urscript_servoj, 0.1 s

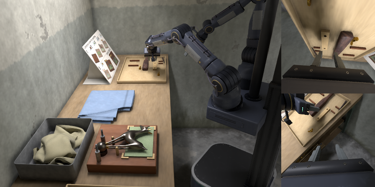R joints -64 16 -47 121 -26 24 43, 452 -108 156, 52 10 -85, -5 -99 -15, 50. L joints -19 64 -11 53 25 40 124, 711 -46 83, 39 -51 -77, 80 60 0, 38. Torso joints 443. Base. Camera -330 1271 731, 58 -65 -49, -76 -65 -5
servoj([-1.1211, 0.2851, -0.8135, 2.1093, -0.4507, 0.4218, 0.7430]) # right
rq_move(139) # right
servoj([-0.3363, 1.1125, -0.1926, 0.9266, 0.4308, 0.6933, 2.1570]) # left
rq_move(167) # left
set_torso([0.443])
set_base([0.000, 0.000, 0.0000])

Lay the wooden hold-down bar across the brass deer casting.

servoj([-0.3422, 1.1213, -0.1919, 0.9292, 0.4323, 0.6812, 2.1597]) # left
set_base([0.000, 0.000, -0.0006])
